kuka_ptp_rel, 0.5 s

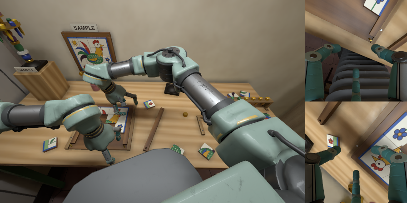R joints 91 5 -103 75 -137 120 135, 545 -59 84, 5 -38 -92, 27 90 -35, 77, tips 0 -46 147, 40 23 147, -41 24 147. L joints 86 25 -91 132 -131 108 18, 340 58 100, 3 -5 -100, 57 -82 5, 77, tips 0 46 147, 40 -23 146, -40 -23 147. Torso joints 298. Base. Head -21 47. Camera 101 -28 572, 63 -25 -73, -36 -93 0

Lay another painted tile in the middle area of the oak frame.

R: PTP_REL {A1 5.80, A2 19.39, A3 -5.82, A4 17.05, A5 -1.00, A6 -7.34, A7 -16.92}
R: GRIP(76.6)
L: PTP_REL {A1 -0.10, A2 -17.02, A3 0.10, A4 -9.42, A5 0.02, A6 2.36, A7 6.42}
L: GRIP(77.1)
